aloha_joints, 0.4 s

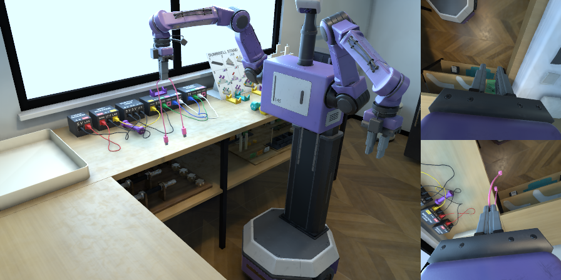R joints 154 -2 -14 68 40 -104 29, 549 -309 367, 1 0 -100, 13 99 0, 3. L joints 160 -14 -57 114 49 -81 -42, 326 486 278, 0 0 -100, 0 100 0, 24. Torso joints 682. Base. Camera 1328 916 801, -57 -69 -45, -77 64 0
[2.800, -0.238, -0.996, 1.987, 0.852, -1.420, -0.725, 0.25, 2.685, -0.032, -0.237, 1.194, 0.706, -1.822, 0.499, 0.03, 0.682, 0.000, 0.000, 0.000]

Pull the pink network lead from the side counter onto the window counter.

[2.803, -0.240, -0.997, 1.990, 0.851, -1.420, -0.727, 0.25, 2.690, -0.033, -0.237, 1.200, 0.706, -1.822, 0.499, 0.00, 0.682, -0.010, 0.000, 0.000]
